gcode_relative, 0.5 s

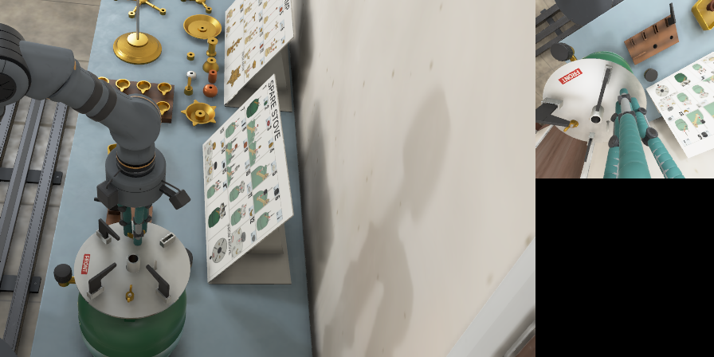R 505 8 278, 1 0 -100, -26 97 0, 16. Camera 568 -783 1391, 13 64 -76, 99 -3 15

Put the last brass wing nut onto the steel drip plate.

G91 G1 X0.3 Y0.2 Z0.0 A0.1 B-0.3 C-0.2 S26.5
